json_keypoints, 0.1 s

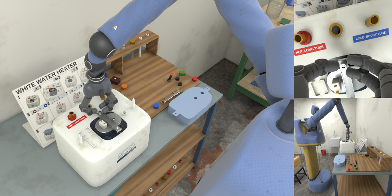R 678 92 239, 1 0 -100, -22 -98 0, 13, tips 0 -19 159, 15 17 160, -15 17 160. Base. Camera -12 527 1113, 50 -52 -70, -67 -74 7
{"arm": {"points": [677.2, 92.2, 359.2, 681.8, 108.5, 239.2, 674.5, 75.9, 239.1], "thumb": [0.0, -18.9, 158.6], "index": [15.2, 17.0, 160.0], "middle": [-15.2, 17.1, 160.3]}, "base": [0.0, 0.0, 0.000]}

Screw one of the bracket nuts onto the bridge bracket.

{"arm": {"points": [676.7, 95.4, 359.7, 674.1, 112.0, 239.7, 681.7, 79.3, 239.7], "thumb": [0.0, -19.6, 158.6], "index": [15.2, 17.1, 159.9], "middle": [-15.2, 17.2, 160.3]}, "base": [0.2, -0.2, 0.000]}
